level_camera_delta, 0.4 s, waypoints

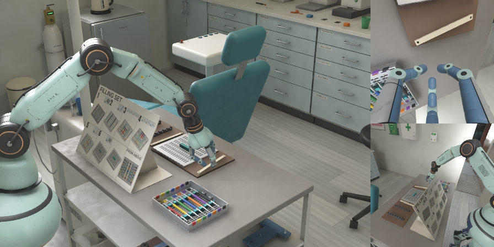R 59 930 1573, 31 95 9, 95 -30 -5, 25, tips 0 -21 146, 18 10 147, -18 11 147. Base. Camera 1015, -1 44 90, 100 3 0

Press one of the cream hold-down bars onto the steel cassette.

R509508548506552522501t500501500i500500500m499500500 B500500500
